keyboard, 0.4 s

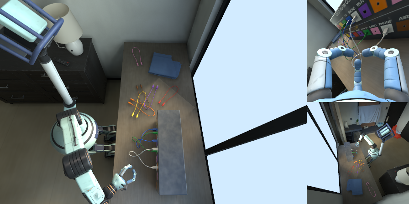R -86 1068 50, 66 22 72, 12 91 -40, 23, tips 0 -19 133, 17 10 133, -17 9 133. Base. Camera 1208, 4 89 45, 100 -5 0

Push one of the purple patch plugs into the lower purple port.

> r44 w82 k5 q3 j8
